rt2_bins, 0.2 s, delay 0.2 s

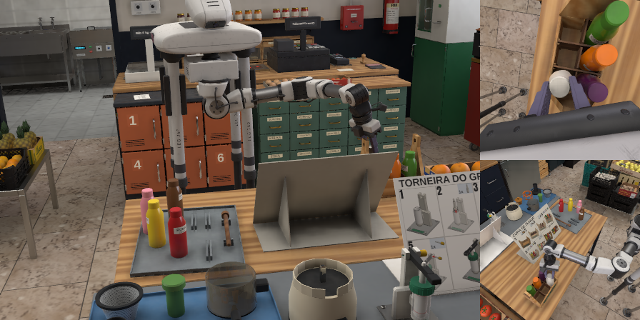R 636 501 158, -11 33 -94, 94 33 1, 33. Base. Camera 2371 -331 776, -93 18 -33, 21 98 -4

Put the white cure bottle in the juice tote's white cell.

0 128 128 127 128 128 128 254 128 128 128
